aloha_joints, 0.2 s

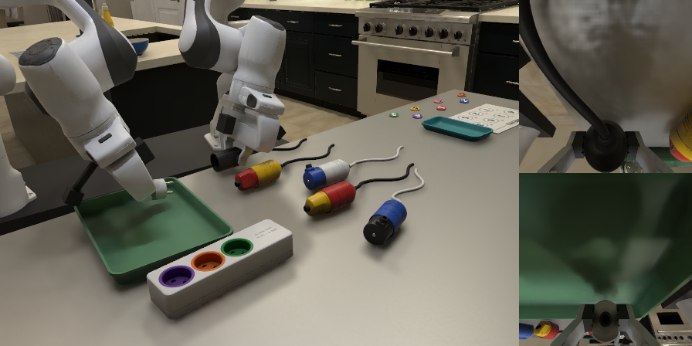R joints 15 16 6 123 32 38 -94, 596 -113 44, -1 37 -93, -100 -1 0, 23. L joints 25 8 1 137 40 31 -96, 522 115 31, 1 -37 -93, 100 3 0, 40. Camera 1352 -289 400, -80 44 -41, 51 86 -6
[0.435, 0.142, 0.015, 2.390, 0.699, 0.537, -1.682, 0.51, 0.269, 0.282, 0.109, 2.142, 0.557, 0.658, -1.646, 0.29]

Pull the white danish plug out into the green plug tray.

[0.434, 0.154, 0.019, 2.389, 0.711, 0.528, -1.694, 0.78, 0.267, 0.306, 0.116, 2.146, 0.569, 0.632, -1.662, 0.68]
